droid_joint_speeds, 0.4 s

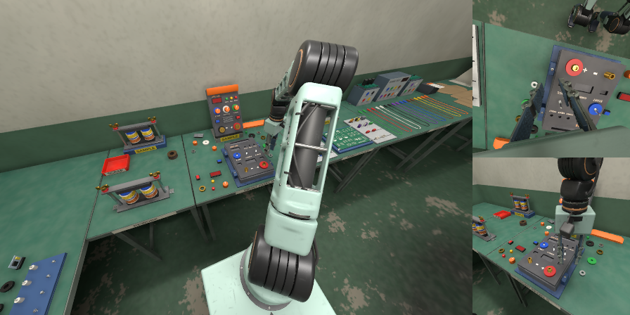R joints 39 38 10 89 -7 54 -53, 491 -286 117, -1 1 -100, -44 90 2, 39. Torso joints 325. Base. Camera -5 105 682, 64 -26 -72, -37 -93 0

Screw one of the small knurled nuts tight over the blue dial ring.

[0.10, 0.24, 0.13, -0.35, -0.14, 0.13, -0.63, 0.72, 0.000, 0.000, 0.000, 0.000]
